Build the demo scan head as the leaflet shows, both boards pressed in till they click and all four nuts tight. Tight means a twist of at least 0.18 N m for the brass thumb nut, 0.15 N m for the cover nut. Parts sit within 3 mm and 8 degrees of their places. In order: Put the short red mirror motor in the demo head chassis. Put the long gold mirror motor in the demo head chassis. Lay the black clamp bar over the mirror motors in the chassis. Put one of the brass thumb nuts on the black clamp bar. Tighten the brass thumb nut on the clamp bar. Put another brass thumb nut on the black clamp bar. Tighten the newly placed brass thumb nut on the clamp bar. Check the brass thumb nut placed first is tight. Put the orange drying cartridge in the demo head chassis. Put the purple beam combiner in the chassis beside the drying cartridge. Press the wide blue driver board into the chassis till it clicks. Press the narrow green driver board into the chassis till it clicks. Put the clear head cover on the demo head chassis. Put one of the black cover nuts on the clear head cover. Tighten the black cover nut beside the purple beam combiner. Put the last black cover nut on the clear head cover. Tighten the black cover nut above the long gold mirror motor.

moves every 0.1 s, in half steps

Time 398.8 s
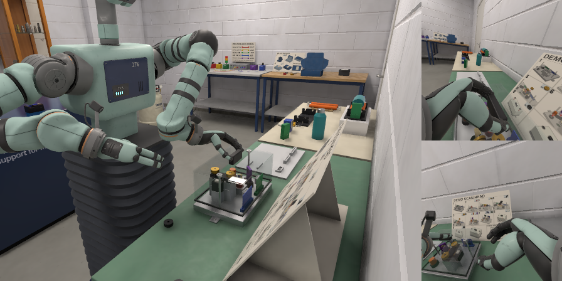C521 R466567390554557562575501434036t513515604i520563605m506563605e351544374 L517581428569557457447500415055t513494605i517427606m503426606e495506472

hold
hold
hold
hold
hold
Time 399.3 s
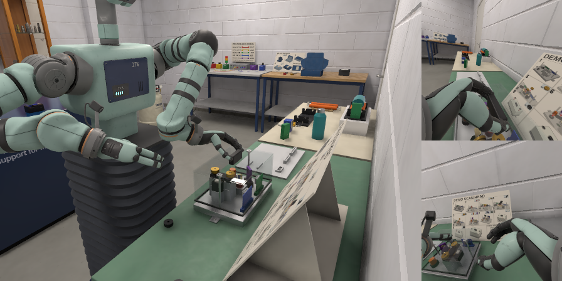C521 R466567390554557562575501434036t513515604i520563605m506563605e351544374 L517581428569558457447500415055t513494605i517427606m503426606e495506472

hold
hold
hold
hold
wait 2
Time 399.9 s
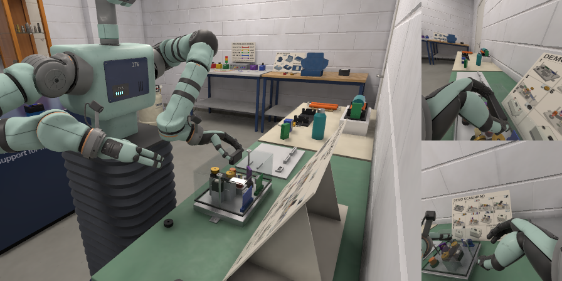C521 R466567390554557562575501434036t513515604i520563605m506563605e351544374 L517581428569558457447500415055t513494605i517427606m503426606e495506473

hold
hold
hold
hold
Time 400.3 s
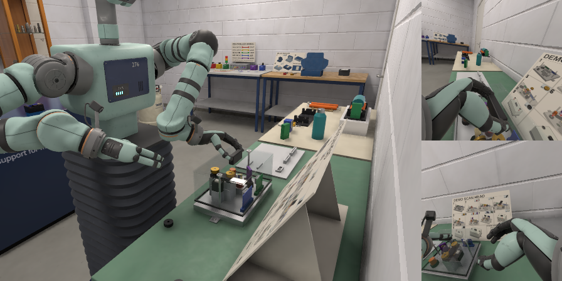C521 R466567390554557562575501434036t513515604i520563605m506563605e351544374 L517581428569558457447500415055t513494605i517427606m503426606e495506473

hold
hold
hold
Lt501485498i501510499
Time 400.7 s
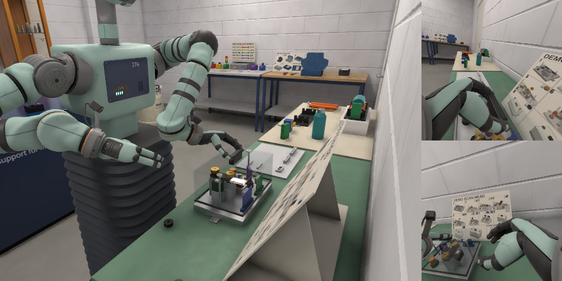C521 R466567390554557562575501434036t513515604i520563605m506563605e351544374 L517581428569557457447500415055t513494605i517427606m503426606e495506473

hold
hold
hold
hold
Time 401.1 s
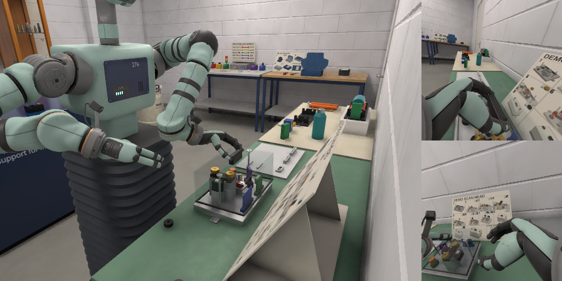C521 R466567390554557562575501434036t513515604i520563605m506563605e351544374 L517581428569557457447500415055t512494604i518427605m503426606e495506472

hold
hold
hold
hold
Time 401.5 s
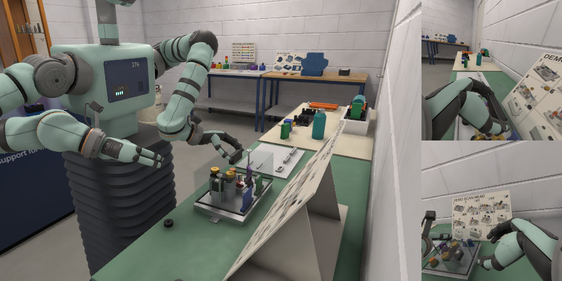C521 R466567390554557562575501434036t513515604i520563605m506563605e351544374 L517581428569557457447500415055t512494604i518427605m503426606e495506472

hold
L497500503
L497504503502500499500
L499506503
L499506503502502499500
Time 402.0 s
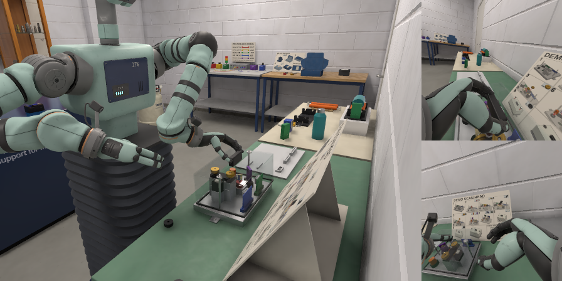C521 R466567390554557562575501434036t513515604i520563605m506563605e351544374 L517583428570558458447501415055t512494604i518427605m503426606e495507472

L497502503
L497496503500500500500
hold
hold
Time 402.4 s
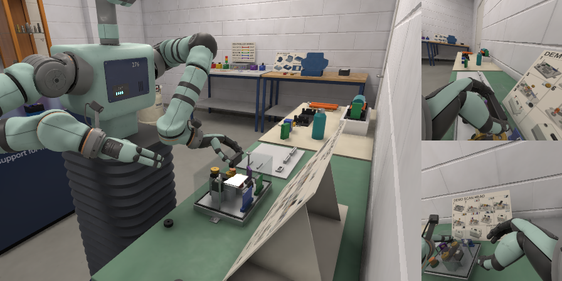C521 R466567390554557562575501434036t513515604i520563605m506563605e351544374 L517584428570558458447502415055t513494604i518427605m503426606e495508472

hold
hold
hold
hold
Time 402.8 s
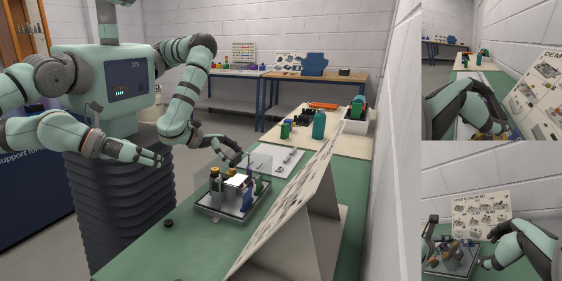C521 R466567390554557562575501434036t513515604i520563605m506563605e351544374 L517584428570558458447502415055t513494604i518427605m503426606e495508472

hold
L497496503t501487500i500508500m500505499
Lt500495500i500503500m500502500
Lt500501500i500499500m500499500
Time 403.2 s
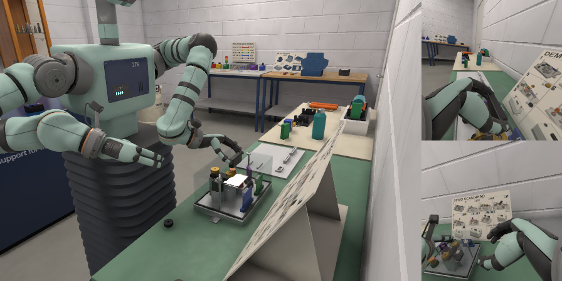C521 R466567390554557562575501434036t513515604i520563605m506563605e351544374 L517584428570558458447502415056t513495604i518426605m503426606e495508472

Lt500501500i500499500
Lt500502500i500498500m500498500
Lt500502500i500498500m500498500
Lt500505500i500496500m500495500
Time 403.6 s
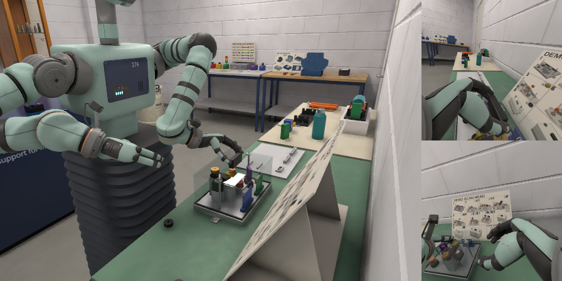C521 R466567390554557562575501434036t513515604i520563605m506563605e351544374 L517584428570558457447502415061t513497604i518424605m503424606e495508472

Lt500505500i500495500
Li500497500
Lm500499499
hold
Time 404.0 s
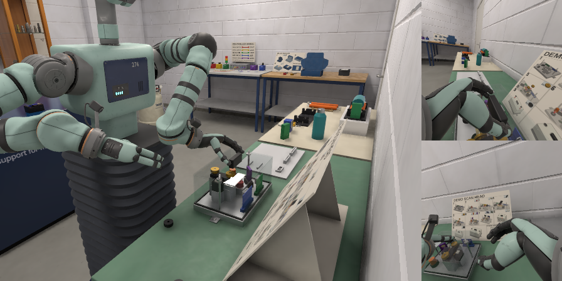C521 R466567390554557562575501434036t513515604i520563605m506563605e351544373 L517584428570558458447502415069t513502604i518420605m503420606e495508472

hold
hold
hold
hold
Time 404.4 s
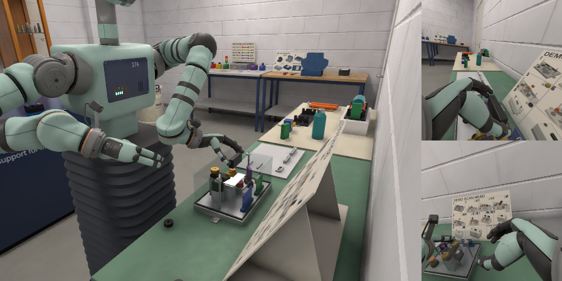C521 R466567390554557562575501434036t513515604i520563605m506563605e351544373 L517584428570558458447502415070t513502604i518420605m503420605e495508472

hold
hold
hold
hold
hold
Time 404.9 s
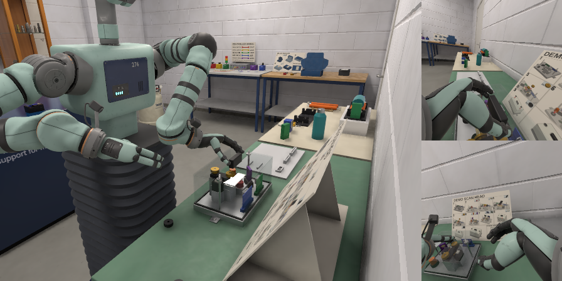C521 R466567390554557562575501434036t513515604i520563605m506563605e351544373 L517584428570558458447502415070t513502604i518420605m503420605e495508472

hold
hold
hold
hold
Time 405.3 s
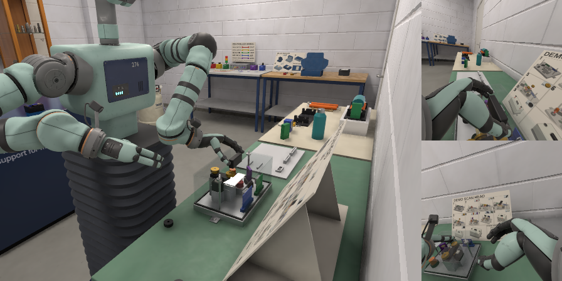C521 R466567390554557562575501434036t513515604i520563605m506563605e351544373 L517584428570558458447502415070t513502604i518420605m503420605e495508472

hold
hold
hold
hold
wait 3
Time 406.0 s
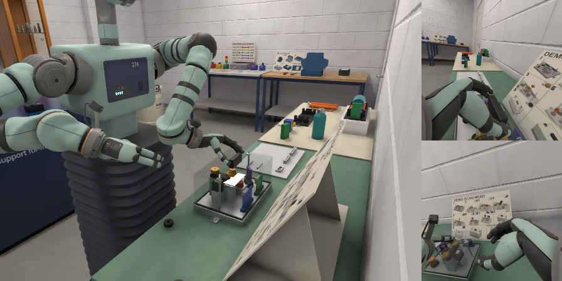C521 R466567390554557562575501434036t513515604i520563605m506563605e351544373 L517584428570558458447502415070t513502604i518420605m503420605e495508472

hold
hold
hold
hold
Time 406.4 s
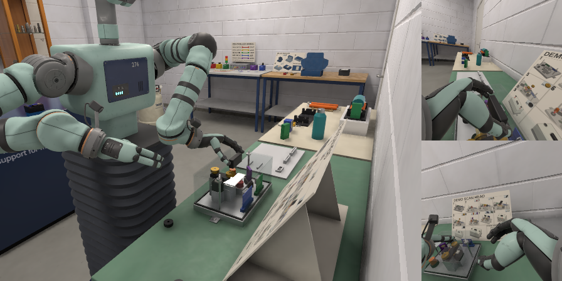C521 R466567390554557562575501434036t513515604i520563605m506563605e351544373 L517584428570558458447502415070t513502604i518420605m503420605e495508472

hold
hold
hold
hold
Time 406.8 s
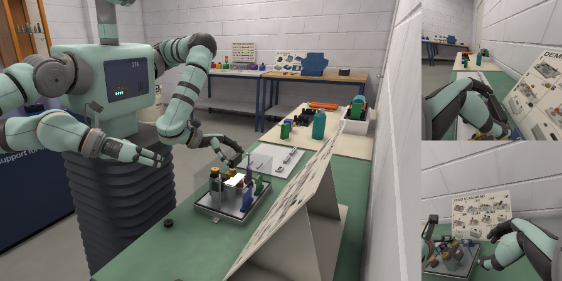C521 R466567390554557562575501434036t513515604i520563605m506563605e351544373 L517584428570558458447502415070t513502604i518420605m503420605e495508472

hold
hold
hold
hold
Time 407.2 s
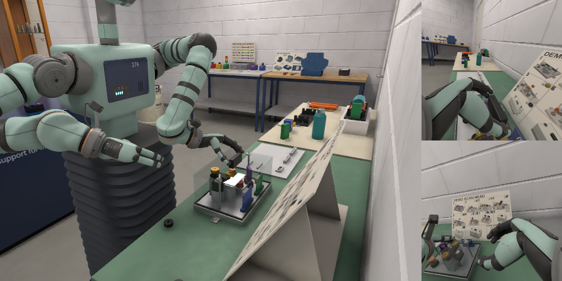C521 R466567390554557562575501434036t513515604i520563605m506563605e351544373 L517584428570558458447502415070t513502604i518420605m503420605e495508472

hold
hold
hold
hold
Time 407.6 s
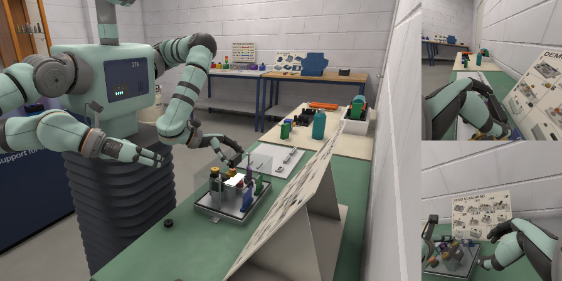C521 R466567390554557562575501434036t513515604i520563605m506563605e351544373 L517584428570558458447502415070t513502604i518420605m503420605e495508472

hold
hold
hold
hold
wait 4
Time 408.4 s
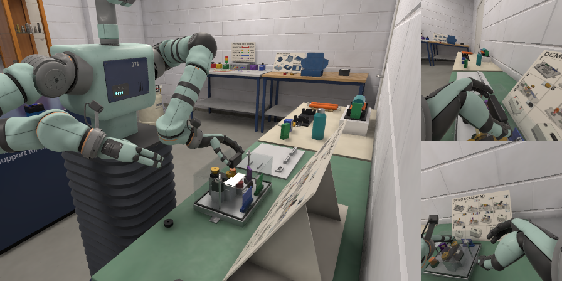C521 R466567390554557562575501434036t513515604i520563605m506563605e351544373 L517584428570558458447502415070t513502604i518420605m503420605e495508472

hold
hold
hold
hold
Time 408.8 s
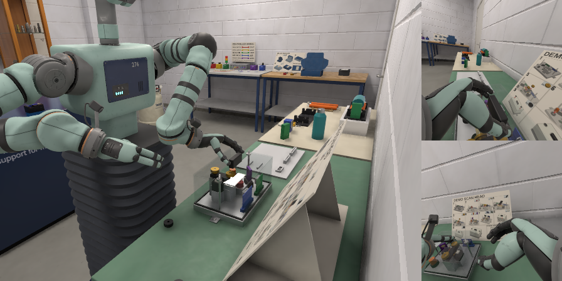C521 R466567390554557562575501434036t513515604i520563605m506563605e351544373 L517584428570558458447502415070t513502604i518420605m503420605e495508472

hold
hold
hold
hold
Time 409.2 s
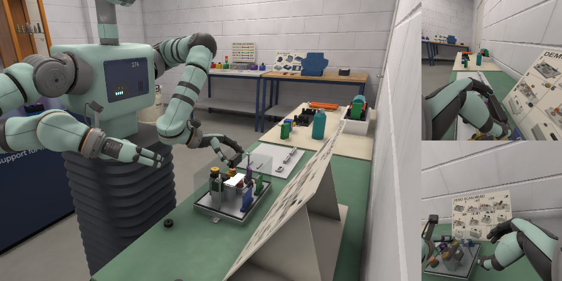C521 R466567390554557562575501434036t513515604i520563605m506563605e351544373 L517584428570558458447502415070t513502604i518420605m503420605e495508472

hold
hold
hold
hold
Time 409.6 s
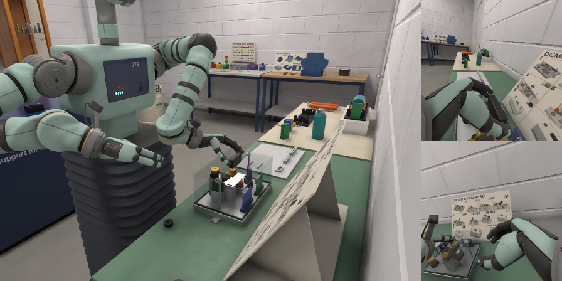C521 R466567390554557562575501434036t513515604i520563605m506563605e351544373 L517584428570558458447502415070t513502604i518420605m503420605e495508472

hold
hold
Li500499500
Lt500502500i501497500m501498500
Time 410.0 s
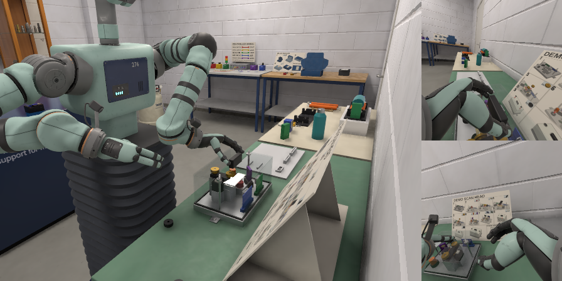C521 R466567390554557562575501434036t513515604i520563605m506563605e351544373 L517584428570558458447502415070t513502604i518420605m503420605e495508472

Lt500506500i502494500m501495500
Lt500508499i502494500m502492500
Li502495499m501493500
Li501497499m501495500
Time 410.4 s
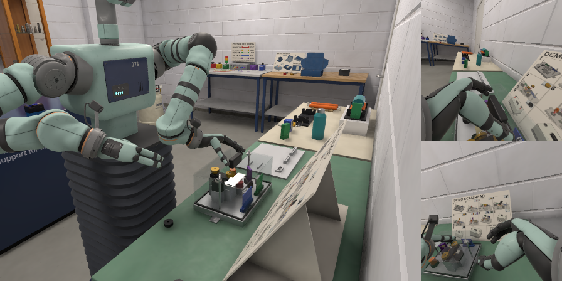C521 R466567390554557562575501434036t513515604i520563605m506563605e351544373 L517584428570558458447502415081t513508604i520413605m505414605e495508472

hold
hold
hold
hold
hold
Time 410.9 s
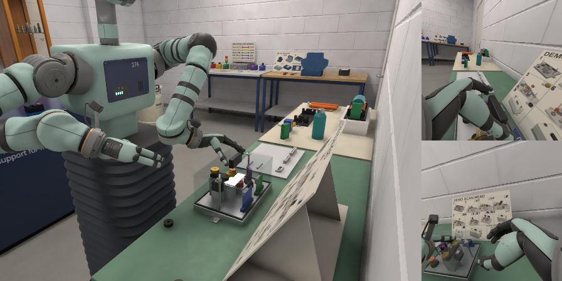C521 R466567390554557562575501434036t513515604i520563605m506563605e351544373 L517584428570558458447502415081t513510603i520413605m505410605e495508472

hold
hold
hold
hold
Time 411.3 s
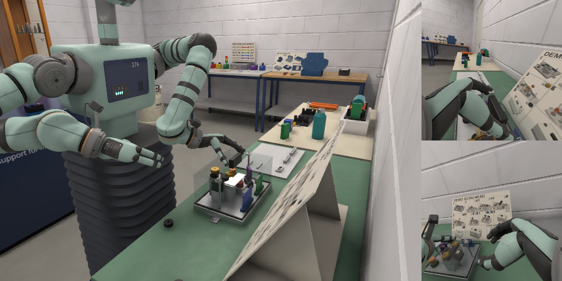C521 R466567390554557562575501434036t513515604i520563605m506563605e351544373 L517584428570558458447502415081t513510603i520413605m505410605e495508472

hold
hold
hold
hold
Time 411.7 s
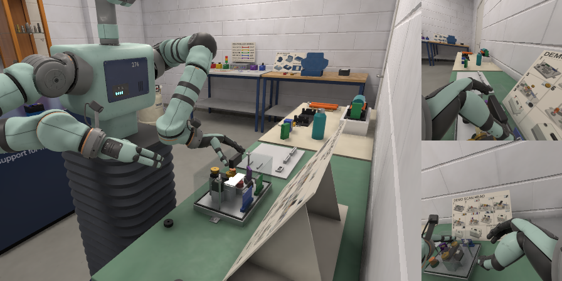C521 R466567390554557562575501434036t513515604i520563605m506563605e351544373 L517584428570558458447502415081t513510603i520413605m505410605e495508472

hold
hold
hold
hold
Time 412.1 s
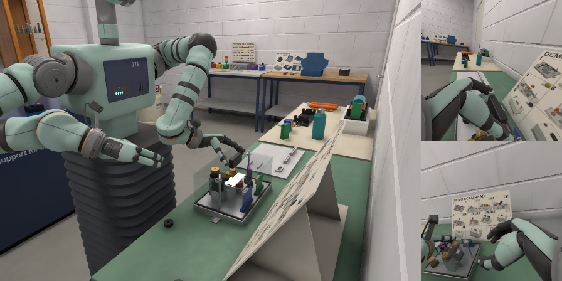C521 R466567390554557562575501434036t513515604i520563605m506563605e351544373 L517584428570558458447502415081t513510603i520413605m505410605e495508472

hold
hold
hold
hold
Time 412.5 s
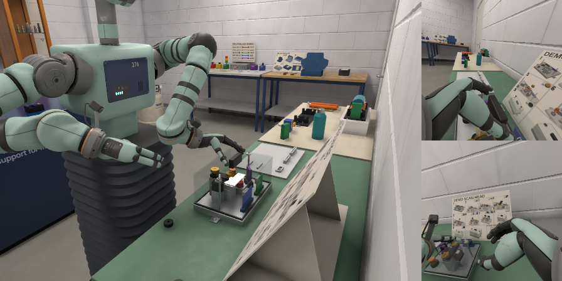C521 R466567390554557562575501434036t513515604i520563605m506563605e351544373 L517584428570558458447502415081t513510603i520413605m505410605e495508472

hold
hold
R501496485 L492480507
R501496468 L483464513
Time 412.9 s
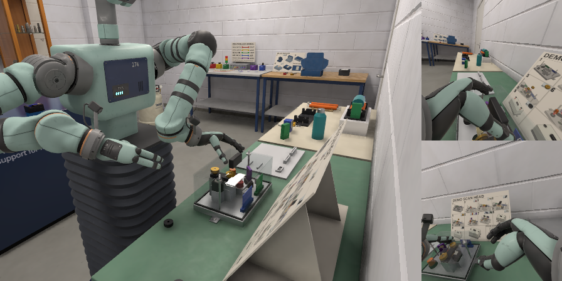C521 R466567387554557562575501434036t513515604i520563605m506563605e351543373 L516581429569558457447502415081t513510603i520413605m505410605e495506472

R499496468 L479456512502502499500
R498498473 L476456511504504500500
R500498472 L480470503504508500500
R501496470 L483488496509512501500
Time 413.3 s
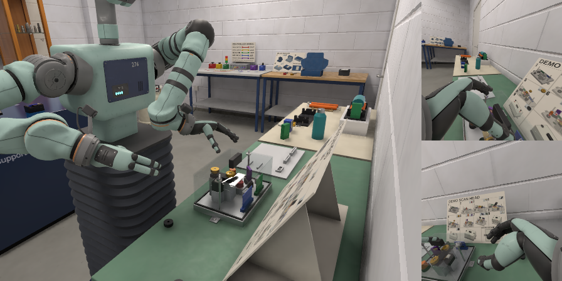C521 R466567380554557562575501434036t513515604i520563605m506563605e351538371 L511574430567560456443504418081t513510603i520413605m505410605e493499473

R501496468 L483500489513518501500
R501496468 L479502484513522501500
R500496470 L480502486511520502500e497504497
R498496473 L484502491511516500500e504508500
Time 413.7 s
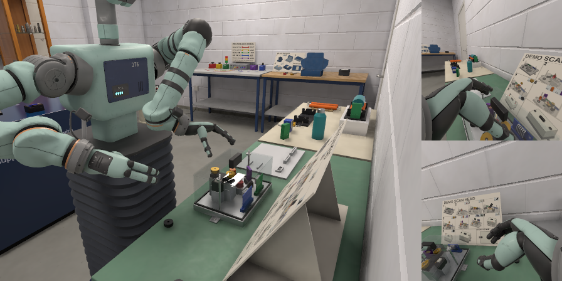C521 R466567372554557562575501434036t513515604i520563605m506563605e352537371 L507575426560565453431511428081t513510603i520413605m505410605e491498472

R501496474 L485502488511518500500
R501496474 L482500485513522501500
R499498475 L482500487511520502500e494502496
R498498473 L483500489509516501500e502506499
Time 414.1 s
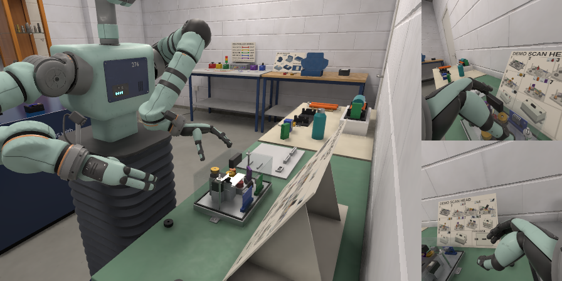C521 R466567366554557562575501434036t513515604i520563605m506563605e353540371 L503576423552570451422516440081t513510603i520413605m505410605e490498471

R501496470 L483502489511518502500e504508500
R501496468 L482502487513520501500e497504497
R501496468 L484502487511520502500e494502496
R500494470 L485498488511518500500e499504498
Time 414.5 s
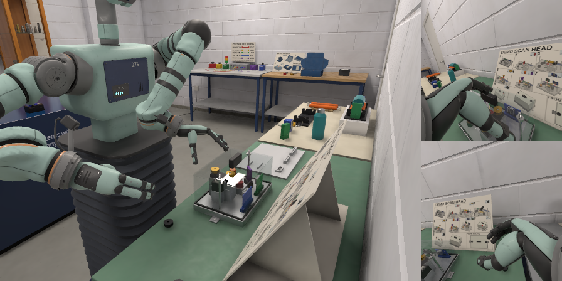C521 R467567358554557562575501434036t513515604i520563605m506563605e356543370 L499577419544575451414521454081t513510603i520413605m505410605e490499471

R499498475 L483500489511518500500e502506499
R500498477 L483502489511518502500e497504497
R501496474 L482504487511518502500e497504497
R500496472 L482502487511520502500e507508502
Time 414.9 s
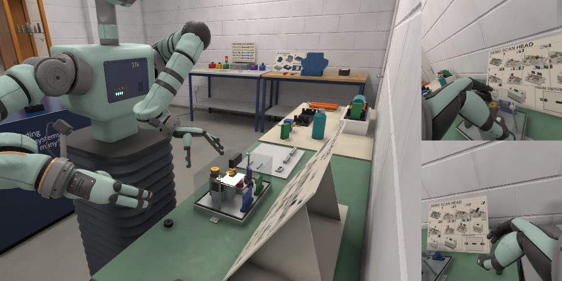C521 R467567352554557562575501434036t513515604i520563605m506563605e358545370 L495579416537580453408524469081t513510603i520413605m505410605e490499471

R500498470 L483502489511518502500
R500496470 L486504490511518500500
R499496468 L482504487511520500500
R501496470 L480506486511520502500
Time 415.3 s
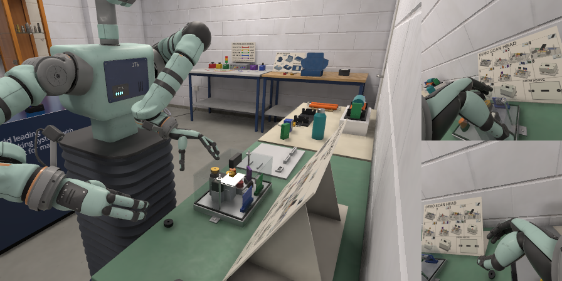C521 R467567344554557562575501434036t513515604i520563605m506563605e362547369 L491580412529585455404525485081t513510603i520413605m505410605e490500470

R500496472 L483506489511518502500
R500496472497500499500 L486504490511516502500
R501496468 L483506489511518502500
R501498468 L482508487511522502500
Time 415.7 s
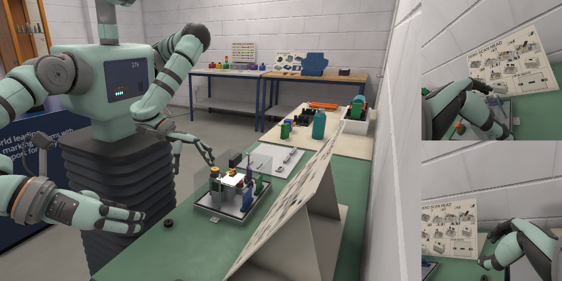C521 R467567337554557562575500434036t513515604i520563605m506563605e366548368 L488583409522589460403524501081t513510603i520413605m505410605e490501470

R499496481 L482508487511520502500
L486506490511516500500
L484508491511518502500
L482510487513522501500
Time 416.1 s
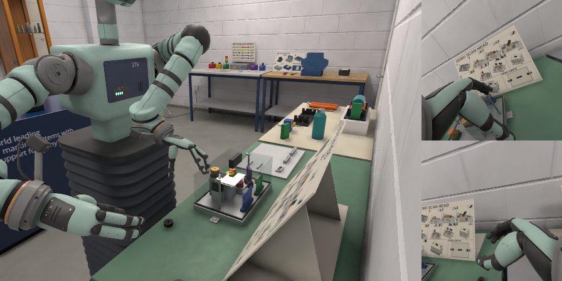C521 R467567335554557562575500434036t513515604i520563605m506563605e368548367 L484585406516593466404522517081t513510603i520413605m505410605e489502470

L485508488511520502500
L486508492510518503500
L486510490511518502500
L482514487513522501500
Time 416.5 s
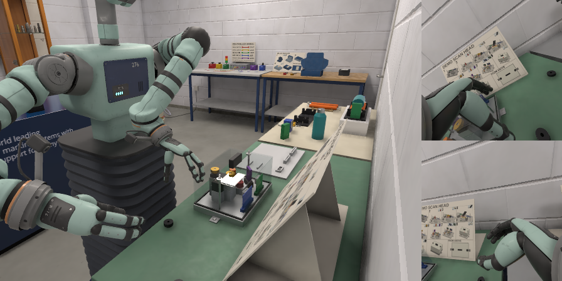C521 R467567335554557561575500434036t513515604i520563605m506563605e368548367 L481588404510596474407518533081t513510603i520413605m505410605e489504469

L483512489511520502500e506520500
L486508492509516501500e511526502
L484512491511520502500e511530502
L483516489513522501500e509534501
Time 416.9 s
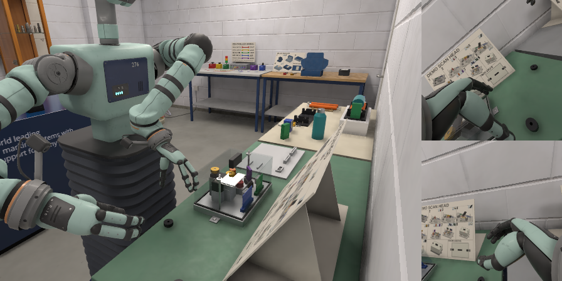C521 R467567335554557561575500434036t513515604i520563605m506563605e368548367 L477592401505598482413514548081t513510603i520413605m505410605e491509469

L484514491511520502500e509534501
L486510492511518500500e507530502
L483516489513522501500e502534499
L482520485516526503500e503540501
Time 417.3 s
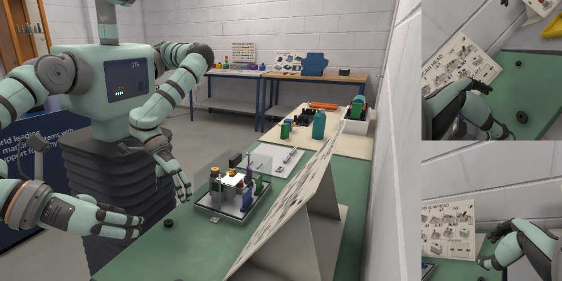C521 R467567335554557561575500434036t513515604i520563605m506563605e367548367 L473596398502600492423507563081t513510603i520413605m505410605e492516470

L482520487516526503500e500542500
L484518491511522502500e497538499
L490508495507512502500e498524501
hold
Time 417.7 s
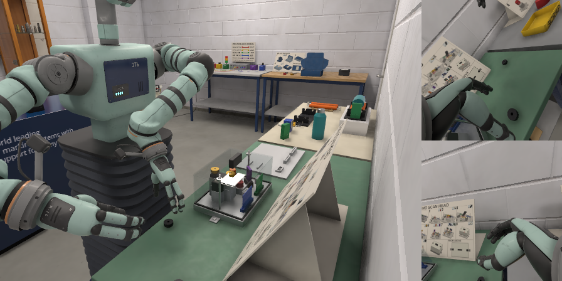C521 R467567335554557561575500434036t513515604i520563605m506563605e367548367 L471600396500600500431500573081t513510603i520413605m505410605e492523470

hold
hold
hold
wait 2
R500496506
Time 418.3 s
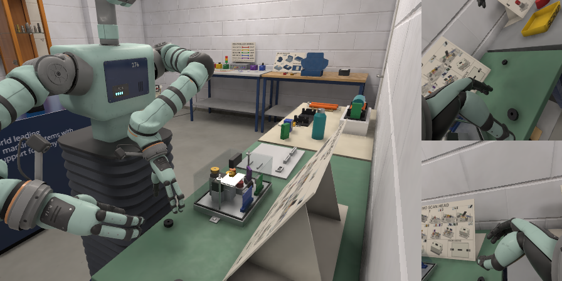C521 R467567335554557561575500434036t513515604i520563605m506563605e368548367 L471600396500600500431500572081t513510603i520413605m505410605e493523470

hold
hold
hold
hold
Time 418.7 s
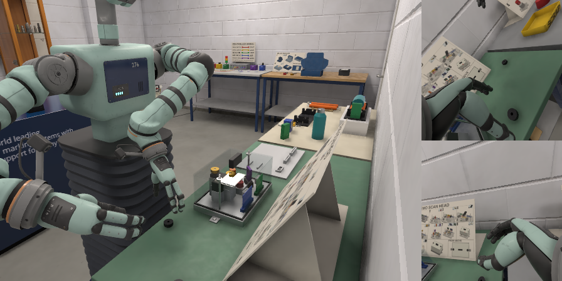C521 R467567335554557562575500434036t513515604i520563605m506563605e367548367 L471600396500600500431500572081t513510603i520413605m505410605e493523470

hold
hold
hold
hold
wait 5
